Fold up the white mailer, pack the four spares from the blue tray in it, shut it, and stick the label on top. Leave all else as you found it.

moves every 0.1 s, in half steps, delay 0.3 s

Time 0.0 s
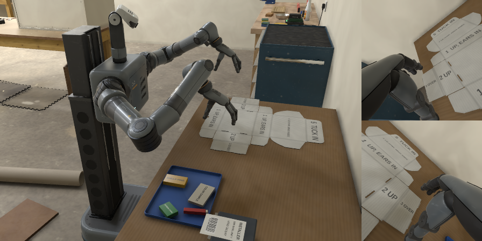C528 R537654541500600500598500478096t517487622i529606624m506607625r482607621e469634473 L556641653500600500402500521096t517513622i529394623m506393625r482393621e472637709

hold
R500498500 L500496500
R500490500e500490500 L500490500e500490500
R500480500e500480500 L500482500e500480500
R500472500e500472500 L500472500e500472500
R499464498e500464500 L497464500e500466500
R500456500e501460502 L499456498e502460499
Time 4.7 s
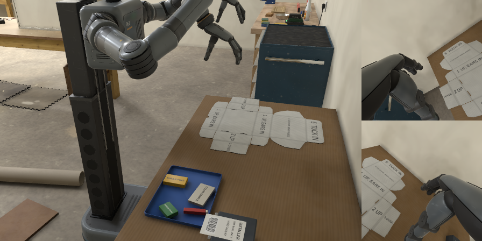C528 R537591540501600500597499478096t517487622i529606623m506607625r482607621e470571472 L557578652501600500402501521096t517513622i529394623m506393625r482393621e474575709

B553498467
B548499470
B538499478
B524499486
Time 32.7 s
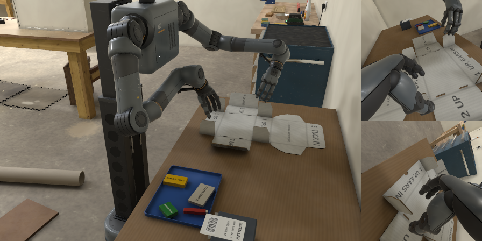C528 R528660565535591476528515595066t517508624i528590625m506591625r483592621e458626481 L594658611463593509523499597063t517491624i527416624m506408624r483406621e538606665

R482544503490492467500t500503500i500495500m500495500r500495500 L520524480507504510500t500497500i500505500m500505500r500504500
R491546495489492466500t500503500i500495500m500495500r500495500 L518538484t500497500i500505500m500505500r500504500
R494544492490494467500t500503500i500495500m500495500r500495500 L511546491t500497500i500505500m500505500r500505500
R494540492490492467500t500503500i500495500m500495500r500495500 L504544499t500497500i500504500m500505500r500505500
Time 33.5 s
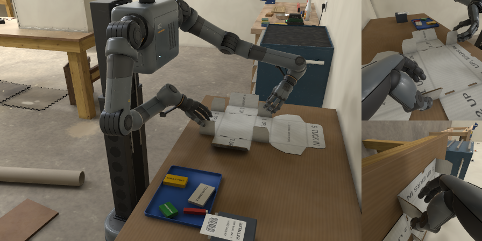C528 R522676567574557465528521594045t517516624i526577625m506578625r485578621e443628484 L602670604450584519529495596041t517483624i526429624m506422625r484418621e555602635

R499514498496496485500t500504500i500495500m500495500r500495500 Lt500496500i500504500m500505500r500505500
Rt500504500i500495500m500495500r500495500 Lt500496500i500504500m500505500r500505500
Rt500504500i500495500m500495500r500495500 L501500502t500496500i500504500m500505500r500505500
Rt500504500i500495500m500495500r500495500 Lt500496500i500504500m500505500r500506500
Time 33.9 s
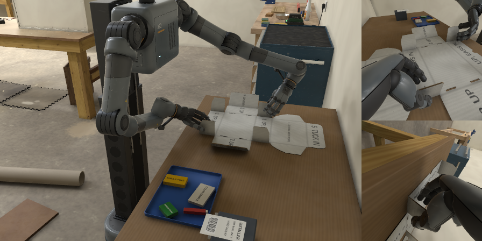C528 R522680566584541465528521594034t517520624i526571625m506572625r485572621e441627485 L602674604450585519529495596031t517479624i525434624m506428624r485424621e556602632

Rt500504500i500495500m500495500r500495500 Lt500496500i500504500m500505500r501506500
Rt500505500i500495500m500495500r500495500 Lt500496500i500505500m500505500r501506500
Rt499505500i499495500m500495500r500495500 Lt500496500i500505500m500505500r501506500
Rt499505500i499495500m500495500r500495500 Lt500495500i500505500m500505500r501506500
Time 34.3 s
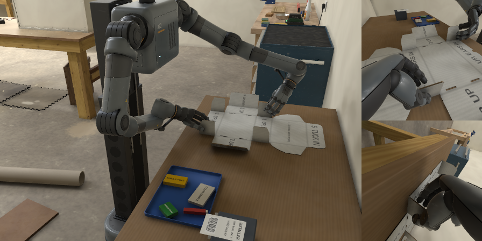C528 R522680567584541465528521594025t517524624i525565625m506566625r486566621e441627485 L602674604450585519529495596023t517475624i525438625m506434625r485430621e556602631

Rt500505500i499494500m500495500r500495500 Lt499495500i500505500m500505500r501506500
Rt500505500i499494500m500495500r500495500 Lt499495500i500505500m500505500r501506500
Rt500505500i499494500m500495500r500495500 Lt500495500i500504500m500505500r501506500
Rt500506500i500495500m500495500r500495500 Lt500494500m500505500r501506499
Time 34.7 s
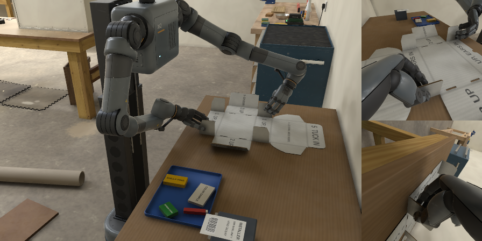C528 R522680567584541465528521594011t517531624i524558625m506559625r486559621e441627485 L602674604450585519529495596010t517469624i524445625m506441625r486439621e556602631

Rt500506500m500495500r500495500 Lt500494500m500505500r501506499
Rt501509497i499493497m500498499r501493500 Lt501491497i500506498m500502499r501508500
Rt503521491i499486493m500496497 Lt503480492i499514494m500504497
Rt505531484i498479489m500493495 Lt504469484i498520490m500508495r500505498
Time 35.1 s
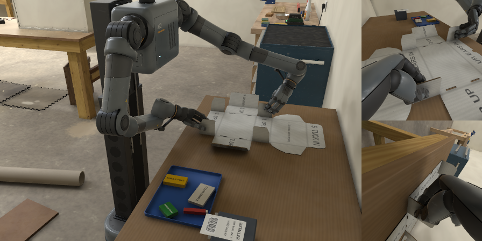C528 R522680567584541465528521594001t516536624i524554626m506553625r487553621e441627485 L602674604450585519529495596001t517464624i524447625m506447625r487446621e556602631

Rt505531484r500494497 Lt505468484i498520490r501508496
Rt505531485i498478490m500492496r501493497 Lt505468484i498521490m500509496
R500498500501500504500i498478489 L498498501499500496500m500508496r501507497
R503492498507500512500i498477489r500494497 L494494502495500486500
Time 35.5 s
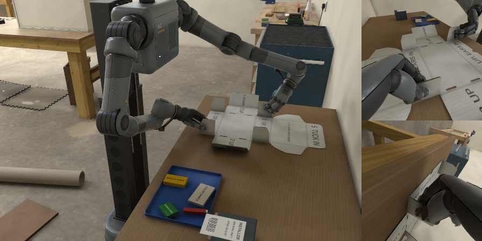C528 R522680567584541465528521594000t517539623i524553625m506552623r487549622e442627485 L602674604450585519529495596000t517462623i524449625m506448624r487449622e556602631

R506486495511500521500t505531484 L486490505491500479500
R509484495515502526500e514492482 L480488507489500473500
R512482496516502528500e524490479 L478488507487500470500e447516591
R514482495516502531500 L478488504487500470500
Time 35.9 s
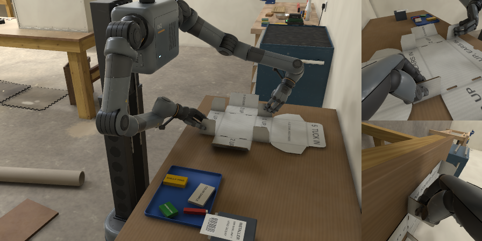C528 R523679566581548467527519594000t517538623i524552625m506551623r487547621e441627484 L601673604457588518529495596000t517462623i524449625m506449624r487449622e553604638

R515484493516502531500t505532484m500494497r500497498 L478488504486500468500
R517486492517504532500 L475492507486502468500
R518486494517504532500 L473492508486502468500
R518486494517504532500 L475494507486502468500i498522489m500506497
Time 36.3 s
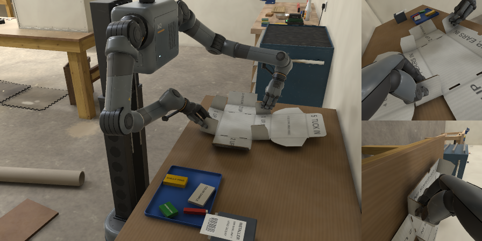C528 R525677565568568473524514596000t517537623i524552625m506550623r487547620e446625479 L598671606478597510527496596000t517462623i524449625m506449624r487451621e541608657

R520488493517506532500 L475496507487504467500
R521490491516506531500 L475498507487504467500
R522490493514506532500i498479489m500495497r500498499 L475500507486502468500
R522492493516506533500 L473502508487502467500
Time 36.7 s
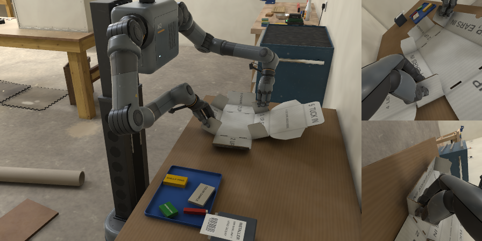C528 R528674564546587482524507597000t517537623i524551625m506550623r487548620e457620473 L593669608506600500528498596000t517463623i524449625m506449624r487451621e525610673

R522494493516506533500 L473502508487502467500
R523496490516506533500 L475504507487502467500
R523500490514506535500 L475506507489502466500
R524502492511504534500 L475508507489502466500
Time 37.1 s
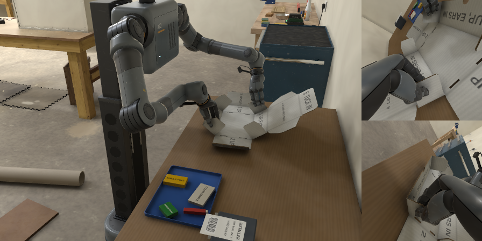C528 R531673563526596490527503596000t517537623i524551625m506551623r487549620e465616470 L589669609527596492529500596000t517463623i524449625m506449624r487451621e513610679

R524504492511502534500 L476510505489502466500
R524506492511502534500 L476512505489500466500
R524508492510502535500m500496499 L476514505489500466500
R524512492510502535500 L478516504489502466500
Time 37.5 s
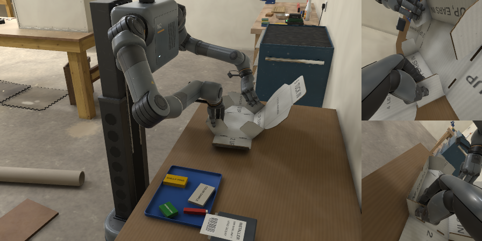C528 R534672562502600499529500596000t516537623i524551625m506550623r487549620e476609468 L584669610550585485529500596000t517463623i524449625m506449624r487451621e498610683

R523514490511502534500 L479518506489502466500
R521516491511502534500 L480520507489500466500
R521518491510500535500 L482522506490500467500m500505497r500506497
R520520493510500535500 L484524505490500467500
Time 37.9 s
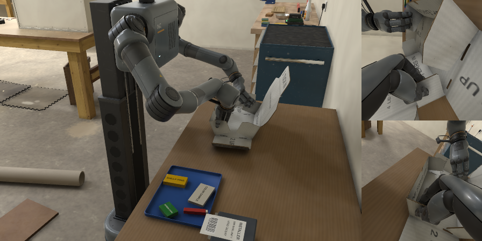C528 R539672561477597507529500596000t517538623i524551625m506551623r487549620e486604470 L580671611570568478530500595000t517463623i524449625m506449624r487451621e483610683

R517520492510502535500 L485526504488500469500
R511518494508500527500 L491520502492500476500
hold
hold
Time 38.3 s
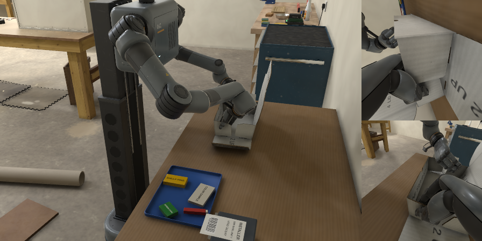C528 R543674559451586515530500596000t517538623i524552625m506551623r487549620e495606478 L576674613586544474529500596000t517462623i524449625m506449624r487451621e468614676

L500510500
Rt503525489i499485493
Rt501513495i499491496m500498499r500499499
Rt500499500i500500499m500501500r500501500
